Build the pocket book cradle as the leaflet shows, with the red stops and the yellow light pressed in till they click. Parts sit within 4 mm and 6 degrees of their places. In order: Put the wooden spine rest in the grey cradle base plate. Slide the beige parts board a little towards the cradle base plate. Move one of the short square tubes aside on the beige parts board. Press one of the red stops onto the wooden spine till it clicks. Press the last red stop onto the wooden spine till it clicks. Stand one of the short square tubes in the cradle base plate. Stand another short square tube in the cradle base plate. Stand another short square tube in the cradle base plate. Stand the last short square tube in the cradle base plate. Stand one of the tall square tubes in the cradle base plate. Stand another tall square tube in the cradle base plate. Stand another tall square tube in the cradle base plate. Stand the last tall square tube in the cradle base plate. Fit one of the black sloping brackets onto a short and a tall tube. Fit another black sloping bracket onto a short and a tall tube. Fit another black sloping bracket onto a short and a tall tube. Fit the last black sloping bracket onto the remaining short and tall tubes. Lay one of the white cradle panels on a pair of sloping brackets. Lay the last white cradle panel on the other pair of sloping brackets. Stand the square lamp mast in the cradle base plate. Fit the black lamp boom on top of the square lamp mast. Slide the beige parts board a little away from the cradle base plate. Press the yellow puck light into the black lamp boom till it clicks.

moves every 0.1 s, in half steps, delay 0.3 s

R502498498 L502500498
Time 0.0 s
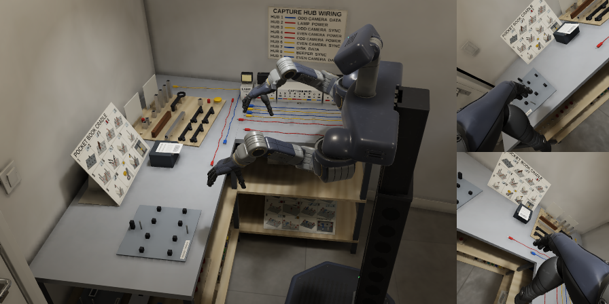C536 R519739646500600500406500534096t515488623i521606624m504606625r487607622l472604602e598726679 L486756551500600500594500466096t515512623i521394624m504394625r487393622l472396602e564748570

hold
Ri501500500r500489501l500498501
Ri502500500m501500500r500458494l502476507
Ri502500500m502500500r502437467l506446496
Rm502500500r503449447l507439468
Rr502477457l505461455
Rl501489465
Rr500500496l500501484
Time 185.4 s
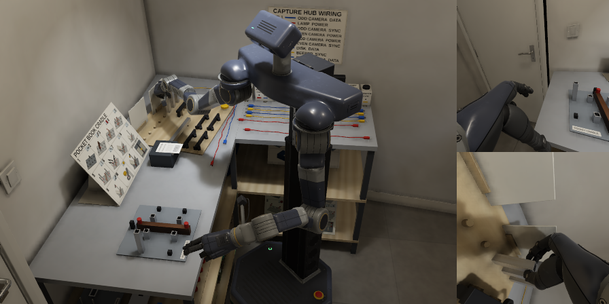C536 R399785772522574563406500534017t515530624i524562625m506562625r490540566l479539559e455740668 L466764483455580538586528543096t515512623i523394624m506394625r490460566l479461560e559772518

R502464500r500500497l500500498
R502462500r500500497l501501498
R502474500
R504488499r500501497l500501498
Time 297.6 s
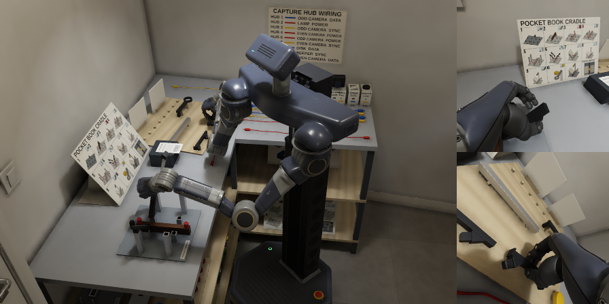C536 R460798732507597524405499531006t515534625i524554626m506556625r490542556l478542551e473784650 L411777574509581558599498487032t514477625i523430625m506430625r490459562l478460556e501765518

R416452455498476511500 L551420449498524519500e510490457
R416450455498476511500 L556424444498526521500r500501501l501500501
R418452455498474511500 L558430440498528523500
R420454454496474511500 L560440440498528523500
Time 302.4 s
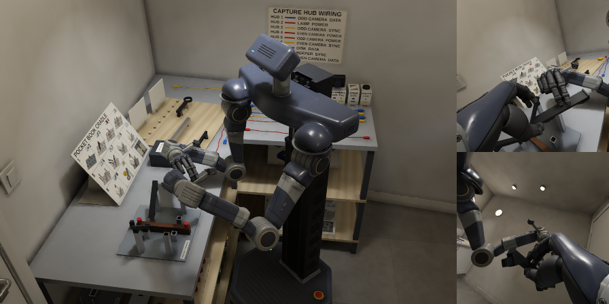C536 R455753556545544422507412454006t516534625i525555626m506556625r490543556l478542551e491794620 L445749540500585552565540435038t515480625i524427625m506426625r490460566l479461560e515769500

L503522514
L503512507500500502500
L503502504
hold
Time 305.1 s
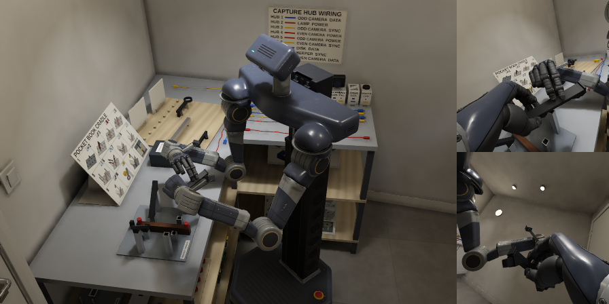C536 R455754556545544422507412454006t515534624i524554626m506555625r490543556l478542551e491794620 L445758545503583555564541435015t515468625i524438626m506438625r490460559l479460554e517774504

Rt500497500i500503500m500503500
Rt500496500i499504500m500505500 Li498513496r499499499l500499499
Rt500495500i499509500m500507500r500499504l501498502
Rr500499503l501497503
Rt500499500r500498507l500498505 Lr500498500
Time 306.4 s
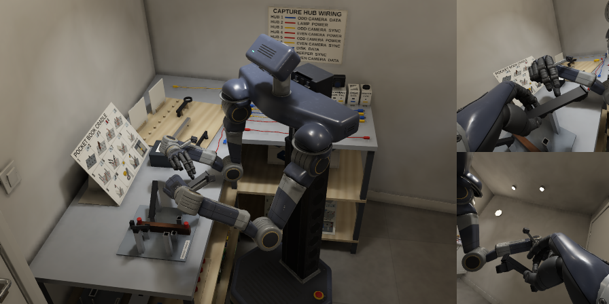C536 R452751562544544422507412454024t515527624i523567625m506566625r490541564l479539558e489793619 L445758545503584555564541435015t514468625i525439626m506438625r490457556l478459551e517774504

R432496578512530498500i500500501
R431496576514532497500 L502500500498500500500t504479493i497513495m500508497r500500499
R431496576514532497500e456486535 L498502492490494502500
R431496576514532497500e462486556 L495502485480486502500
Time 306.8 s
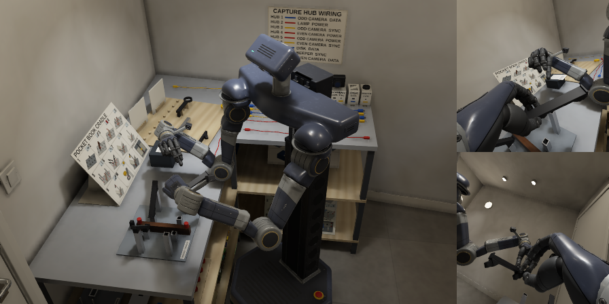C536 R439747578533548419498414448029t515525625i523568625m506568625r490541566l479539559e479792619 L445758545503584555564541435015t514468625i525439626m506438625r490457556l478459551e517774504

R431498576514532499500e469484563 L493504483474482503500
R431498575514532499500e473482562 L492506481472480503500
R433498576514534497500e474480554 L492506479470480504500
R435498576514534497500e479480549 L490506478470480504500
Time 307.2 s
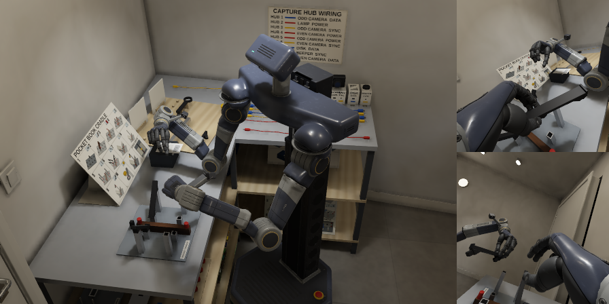C536 R424747593517555418485419443029t515525625i523568626m506568625r490541566l479539559e470789626 L444758543500587548567536435015t515468625i524439626m506438625r490457556l478459551e518773503

R441500575516534497500e485480548 L490506478470478504500
R449504573515534495500e490482541 L492506479470478504500
R459506571515536495500 L492506479470480504500
R467508570515536495500 L490506480468480504500e495488487
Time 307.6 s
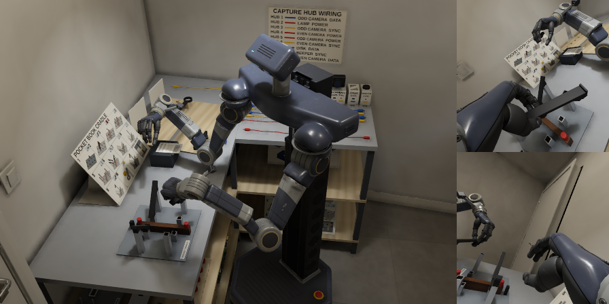C536 R407747612496564423466427441029t515525625i523568626m506568625r490541566l479539559e465785639 L440761537490596525577523440015t515468625i524439626m506438625r490457556l478459551e517772501

R477512570515534493500 L490508480468480504500
R487514568515532491500 L490508480471480506500
R496518564514534489500 L490508480471480506500
R504520562514534489500 L490508480470480504500
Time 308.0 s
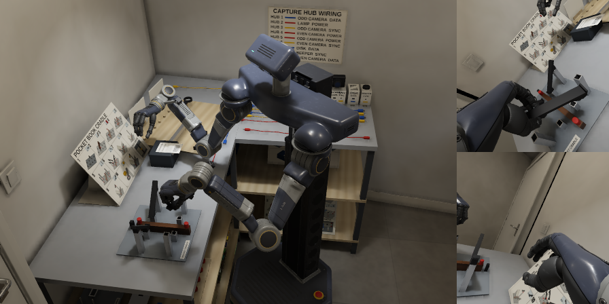C536 R398749627482572432450434444029t515525625i523568626m506568625r490541566l479539559e463782646 L438762533486599503584513448015t515468625i524439626m506438625r490457556l478459551e517770499

R512524561514532489500 L490508480470478504500
R520526559514532487500 L488510480470478504500
R529528557513532485500 L488510480470480504500
R537532556513532485500 L490510480470480504500
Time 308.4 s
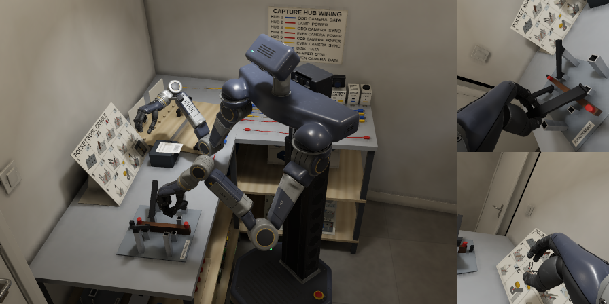C536 R396755644473581448430446454029t515525625i523568626m506568625r490541566l479539559e466782649 L434765527484596475592505461015t515468625i524439626m506438625r490457556l478459551e515768498

R547534554513532485500 L490510480470480504500
R555536551511530484500 L490514482472482503500
R561538549511530484500 L493530487482488503500
R565540551511530482500 L499542494
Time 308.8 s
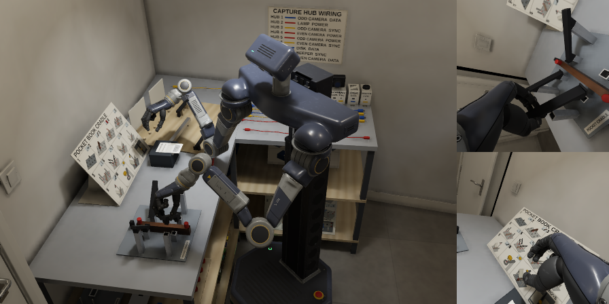C536 R402762657471588463415459468029t515525625i523568626m506568625r490541566l479539559e471784649 L431767521487587452597501475015t515468625i524439626m506438625r490457556l478459551e512766499

R568542548511530482500 L502530498498500500500t505480493i498514495m500507497
R570542547513530481500
R569542550513530481500
R567542550511530482500
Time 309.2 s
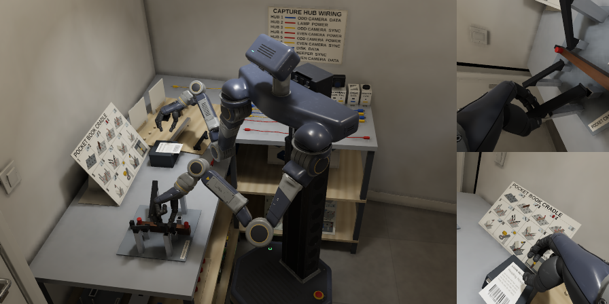C536 R416771668476594476405472487029t515525625i523568626m506568625r490541566l479539559e479787646 L430773519490581442598500482015t515468625i524439626m506438625r490457556l478459551e513768500

R568544548511530482500e513510471
R568542548511532482500e506508468
R566542548511530482500e507506472
R564542547511528482500e507506474
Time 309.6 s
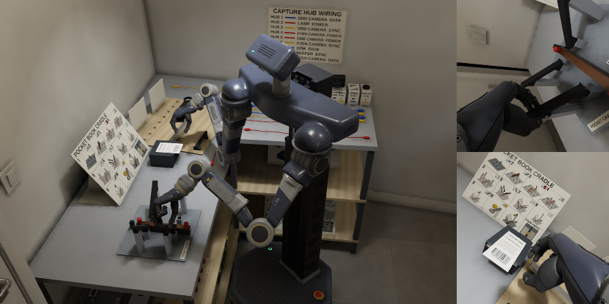C536 R429780678484598488401484505029t515525625i523568626m506568625r490541566l479539559e485790641 L430774518490581442598500482015t516468625i525439626m506438625r490457556l478459551e513768500

R550546537508522486500e508506470
R531544523506514491500
R514526509
R507508503 L504500499
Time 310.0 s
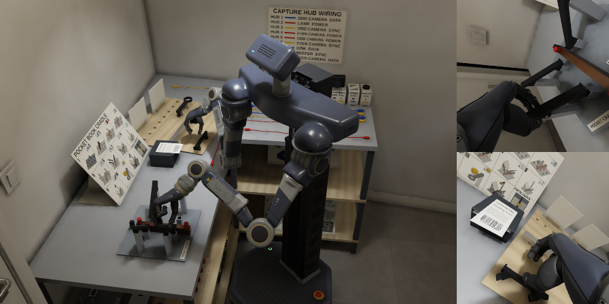C536 R445791690497600498404497529029t515525625i523568626m506568625r490541566l479539559e487792635 L430774518490581442598500482015t516468625i525439626m506438625r490457556l478459551e513768500

hold
hold
hold
L502498500500498500500
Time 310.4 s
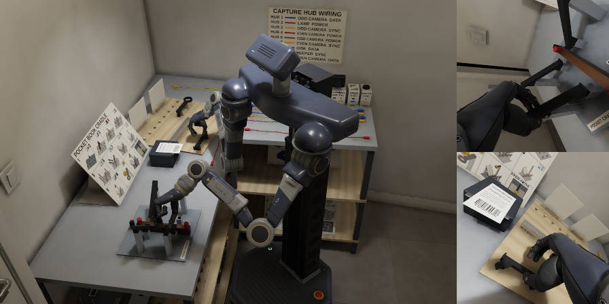C536 R448796692500600500405500533029t515525625i523568626m506568625r490541566l479539559e489793631 L430774518490581442598500482015t516468625i525439626m506438625r490457556l478459551e514768500

L502498500502498500500
R502498500500502500500 L502500500
L502500500502498500500t503480493m500506498
L502500500504498499500
hold
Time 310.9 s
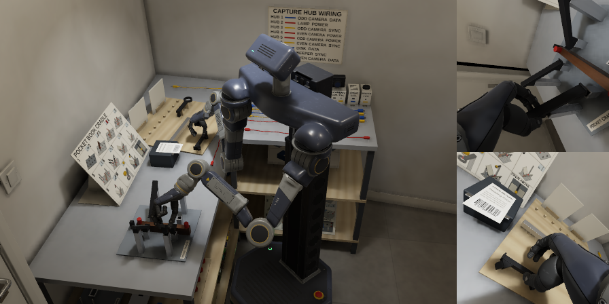C536 R448796692500600500406500533029t515525625i523568626m506568625r490541566l479539559e489793631 L430774519490581443599500483015t516468625i525439626m506438625r490457556l478459551e513768501

L502500498502498498500
L502500498502498498500
L504502499
L504506501
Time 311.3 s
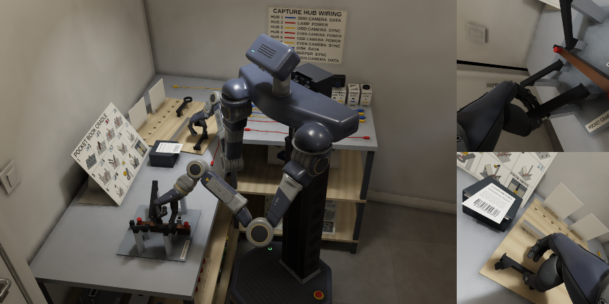C536 R448796692500600500406500533029t515525625i523568626m506568625r490541566l479539559e489793631 L430774519491582444599499484015t516468625i525439626m507438626r490457556l478459551e513768501

L504508499
L502508500
L502508500
L502508500
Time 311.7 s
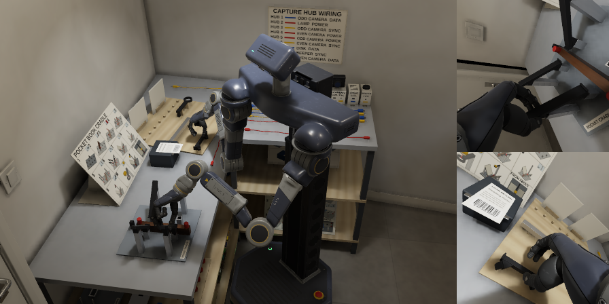C536 R448796692500600500406500533029t515525625i523568626m506568625r490541566l479539559e489793631 L430776519493583444599498485015t516468625i525439626m507438626r490457556l478459551e513768501

L504508499
L504508499
L502510500
L502510502
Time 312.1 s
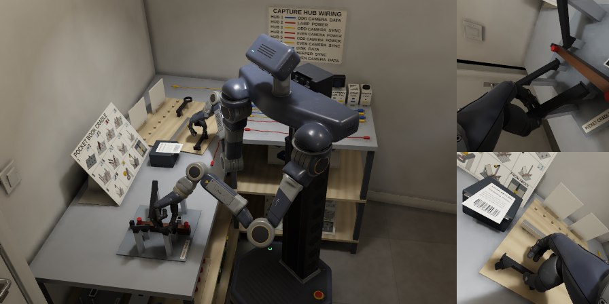C536 R448796692500600500406500533029t515525625i523568626m506568625r490541566l479539559e489793631 L429777518493583444599499485015t515468625i525439626m507438626r490457556l478459551e514769501

L504508501
Lt506480494i497514495m499507497
L502498500500500500500
L502498502
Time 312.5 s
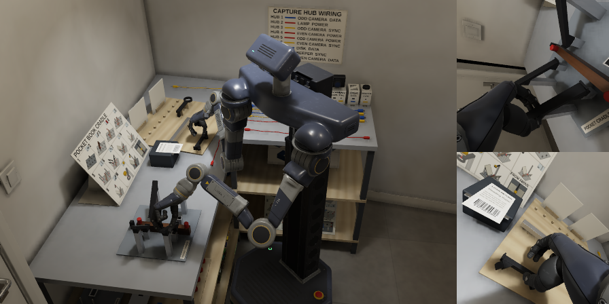C536 R448796692500600500406500533029t515525625i523568626m506568625r490541566l479539559e489793631 L429779518492583444599499485015t514468625i525439626m507438626r490457556l478459551e515770501

hold
hold
hold
hold
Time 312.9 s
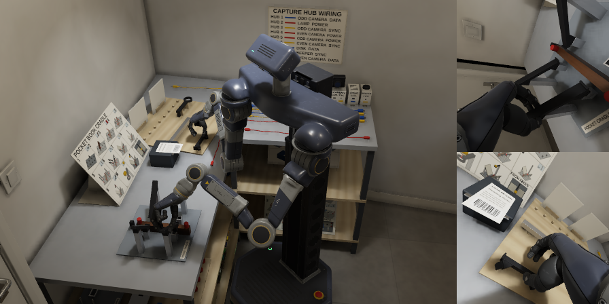C536 R448796692500600500406500533029t515525625i523568626m506568625r490541566l479539559e489793631 L429778518492583444599499485015t515468625i525440626m506438626r490457556l478459551e515770501

hold
hold
L504484501
L504472501t507480493
L502476502494500503500
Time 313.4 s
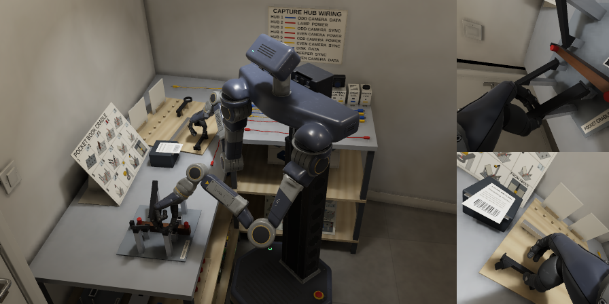C536 R448796692500600500406500533029t515525625i523568626m506568625r490541566l479539559e489793631 L429778518492583444599499485015t515469625i525440626m506438626r490457556l478459551e515770501

L502490502491500504500
L502498502491498504500
L502498502491498504500t503480494m500505499
L504498501491498504500
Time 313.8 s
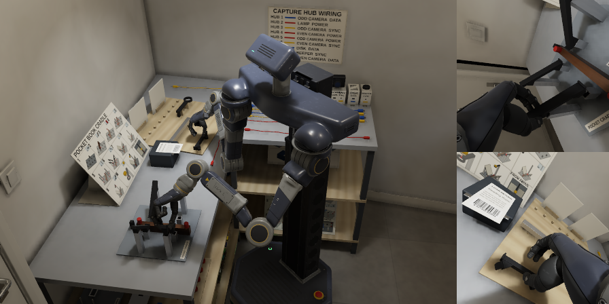C536 R448796692500600500406500533029t515525625i523568626m506568625r490541566l479539559e489793631 L430775519492582443599499485015t517469625i525439626m506439625r490457556l478459551e513768501

L504498501489498506500
L503500504489498506500
L503500504491498504500
Lt503479493m499505498
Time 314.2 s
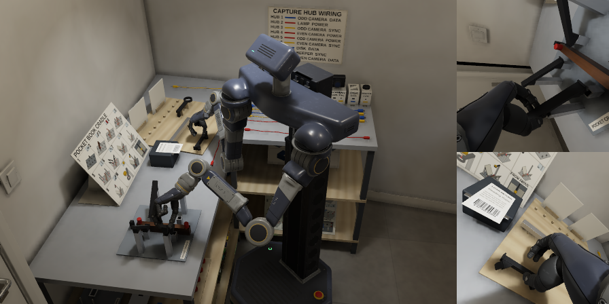C536 R448796692500600500406500533029t515525625i523568626m506568625r490541566l479539559e489793631 L430774519490577437599501486015t517469625i525439626m507439626r490457556l478459551e513769502

hold
hold
hold
hold
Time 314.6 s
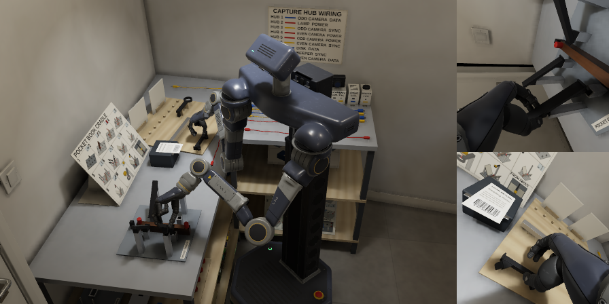C536 R448796692500600500406500533029t515525625i523568626m506568625r490541566l479539559e489793631 L430774519489573432599503487015t517469625i525439626m506439626r490457556l478459551e513769502

L504498497
hold
Lt502480494
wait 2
L502498498502502498500
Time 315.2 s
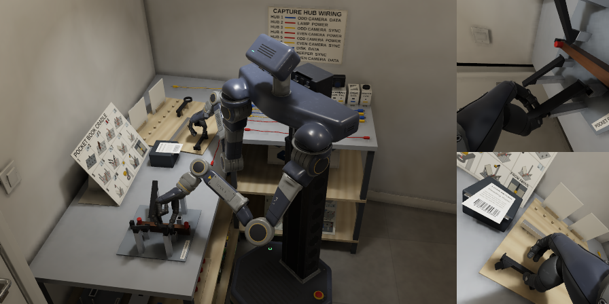C536 R448796692500600500406500533029t515525625i523568626m506568625r490541566l479539559e489793631 L430774519489573432599503487015t517469625i525439626m506439626r490457556l478459551e513769502

L502496498503504495500
L502496498505506495500
L504496497507506495500
L504496497507504495500
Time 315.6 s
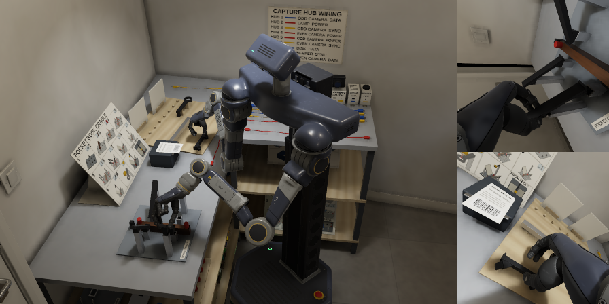C536 R448796692500600500406500533029t515525625i523568626m506568625r490541566l479539559e489793631 L430774519489574433599502486015t516469625i525439626m506439626r490457556l478459551e513769502

L502496500505504495500
L502496500
hold
L502498500
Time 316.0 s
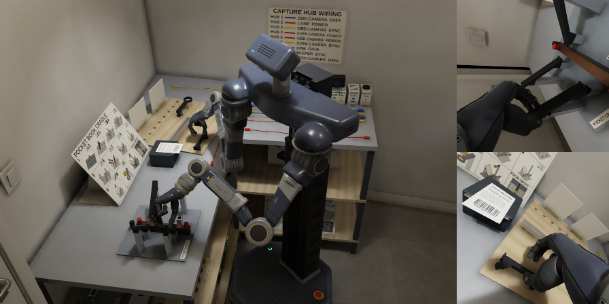C536 R448796692500600500406500533029t515525625i523568626m506568625r490541566l479539559e489793631 L430774518490577437599499483015t516469625i525439626m506439626r490457556l478459551e513768501

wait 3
L504500499502500500500
hold
L502502500502498500500
L502502500504496499500
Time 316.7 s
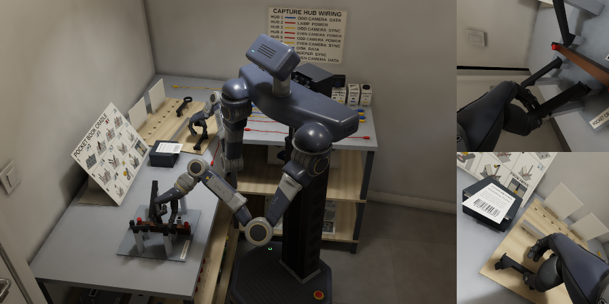C536 R448796692500600500406500533029t515525625i523568626m506568625r490541566l479539559e489793631 L429774519490577437598498482015t516469625i525439626m506439626r490457556l478459551e512768501

hold
L502500500502498500500
L502502500502498500500
hold
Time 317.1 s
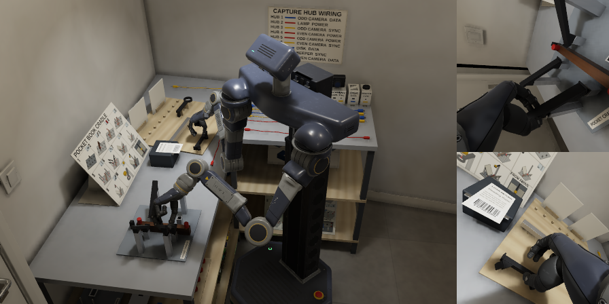C536 R448796692500600500406500533029t515525625i523568626m506568625r490541566l479539559e489793631 L429774518492579439599497483015t516469625i525439626m506439626r490457556l478459551e512768501

L504500499
L504504499
L504506499
L502508500
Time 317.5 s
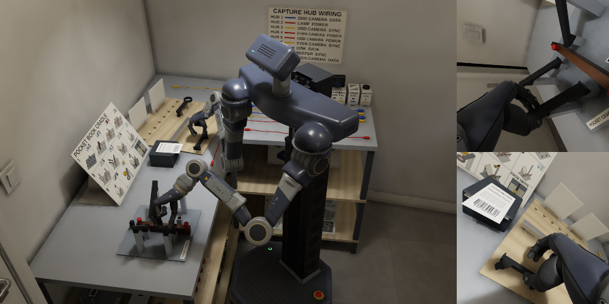C536 R448796692500600500406500533029t515525625i523568626m506568625r490541566l479539559e489793631 L429775519493579440599497484015t516469625i525439626m506439626r490457556l478459551e512768502

L502508502
L502508502
L502508500
L504508499
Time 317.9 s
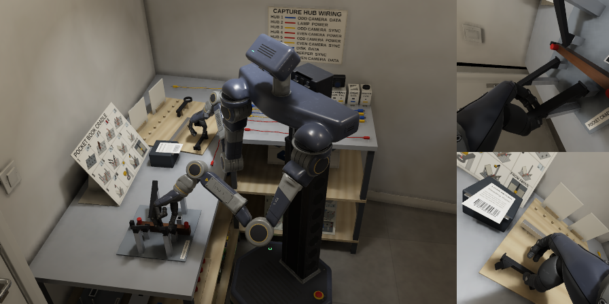C536 R448796692500600500406500533029t515525625i523568626m506568625r490541566l479539559e489793631 L429776518493579440599497484015t516469625i525439626m506439626r490457556l478459551e513769502

L504508499
L502506500
L502506500
hold
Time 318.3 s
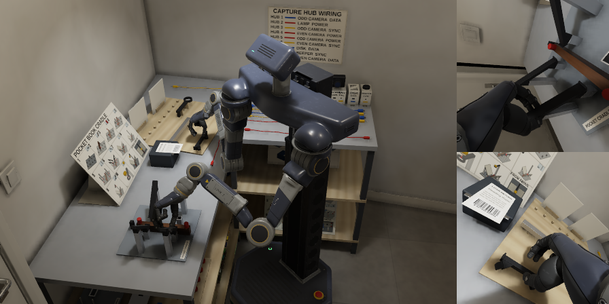C536 R448796692500600500406500533029t515525625i523568626m506568625r490541566l479539559e489793631 L430779519493579440599497484015t516469625i525439626m506439626r490457556l478459551e514770502

hold
R502520498
R502538498
R502538500
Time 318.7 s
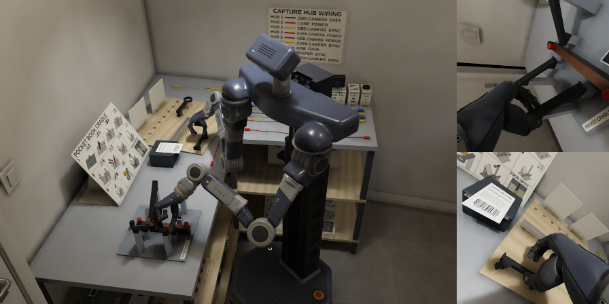C536 R448796692500600500406500533029t515525625i523568626m506568625r490541566l479539559e489793631 L429779519492579440599498484015t515469625i524439626m506439626r490457556l478459551e514770502

R502530500
R502528500
R502524500
R502512500
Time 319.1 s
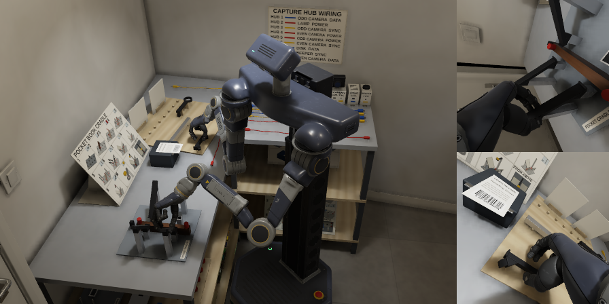C536 R448803692500600500406500533029t515525625i523568626m506568625r490541566l479539559e491793627 L429779519492579440599498484015t515469625i524439626m506439626r490457556l478459551e514770502

hold
hold
Rt500505500i500495500m500496500
Rt500506500i500494500
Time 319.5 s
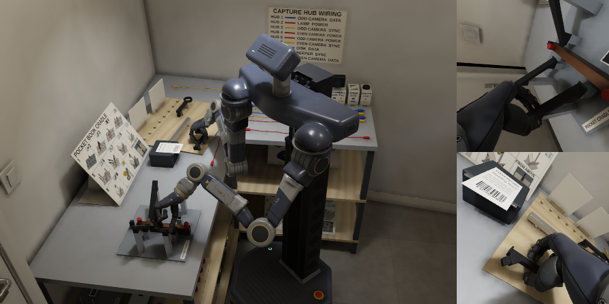C536 R448807692500600500406500533029t515525625i523568626m506568625r490541566l479539559e493794624 L429779519492579440599498484015t515469625i524439626m506439626r490457556l478459551e514770502

Rt500506500i500494500m500495500
Rt500505500i500493500m500495500
Rt500505500i500494500m500495500
Rt500505500i500493499m500495500
Rt500505500i500493499m500495500
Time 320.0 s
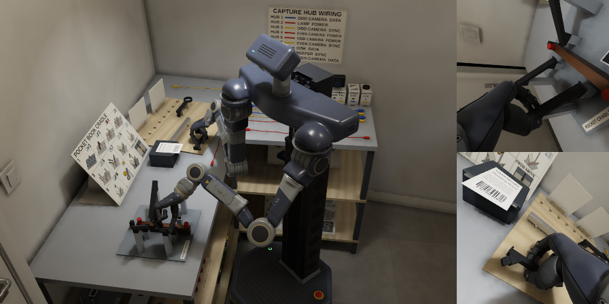C536 R448807692500600500406500533017t515531625i523562626m506564625r490541566l479539559e493794624 L429779519492579440599498484015t515469625i524439626m506439626r490457556l478459551e514770502

Rt500500499i500498499m500495500
Rt500500499m500495500
Rt501508498i499496499m500499499r500500499
Rt501515496i499494499m500498498r500500497l500501498
